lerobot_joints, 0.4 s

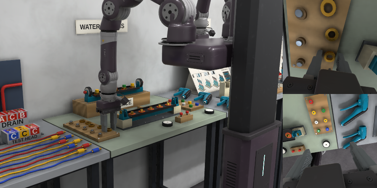R joints 28 28 18 109 0 25 -28, 377 -356 1076, 0 0 -100, 0 -100 0, 94. L joints 14 52 57 69 -3 2 -12, 364 265 828, 1 0 -100, 0 -100 0, 37. Torso joints 883. Base. Camera -739 1107 1298, 71 -66 -23, -68 -73 0
{"right_j1.pos": 28.0, "right_j2.pos": 27.8, "right_j3.pos": 18.3, "right_j4.pos": 109.3, "right_j5.pos": 0.0, "right_j6.pos": 24.6, "right_j7.pos": -28.0, "right_grip.pos": 100, "left_j1.pos": 14.1, "left_j2.pos": 51.8, "left_j3.pos": 56.7, "left_j4.pos": 69.2, "left_j5.pos": -2.6, "left_j6.pos": 1.8, "left_j7.pos": -11.5, "left_grip.pos": 39, "t1.pos": 882.9, "forward.pos": 0.0, "left.pos": 0.0, "turn_left.pos": 0.0}

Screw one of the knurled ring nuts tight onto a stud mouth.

{"right_j1.pos": 28.0, "right_j2.pos": 27.8, "right_j3.pos": 18.3, "right_j4.pos": 109.3, "right_j5.pos": 0.0, "right_j6.pos": 24.6, "right_j7.pos": -28.0, "right_grip.pos": 100, "left_j1.pos": 14.1, "left_j2.pos": 51.7, "left_j3.pos": 56.8, "left_j4.pos": 69.2, "left_j5.pos": -2.8, "left_j6.pos": 1.9, "left_j7.pos": -11.3, "left_grip.pos": 0, "t1.pos": 882.9, "forward.pos": 0.1, "left.pos": -0.1, "turn_left.pos": 0.0}
